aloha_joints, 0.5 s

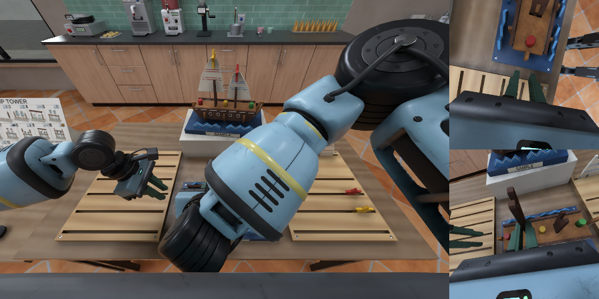R joints 132 -6 -112 126 -126 95 -44, 386 39 178, 76 1 -65, 1 -100 0, 7. L joints 87 61 -72 123 90 -71 -32, 403 192 115, -1 -42 -91, -100 0 1, 20. Torso joints 436. Base. Head 0 47. Camera 177 0 547, 68 0 -73, 0 -100 0
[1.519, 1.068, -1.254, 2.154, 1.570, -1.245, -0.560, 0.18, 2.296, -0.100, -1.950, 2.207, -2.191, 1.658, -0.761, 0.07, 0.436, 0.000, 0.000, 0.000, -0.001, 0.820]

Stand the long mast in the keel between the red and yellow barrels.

[1.519, 1.068, -1.254, 2.154, 1.570, -1.246, -0.560, 0.18, 2.281, -0.110, -1.965, 2.197, -2.200, 1.660, -0.747, 0.00, 0.436, 0.000, 0.000, 0.000, -0.002, 0.820]
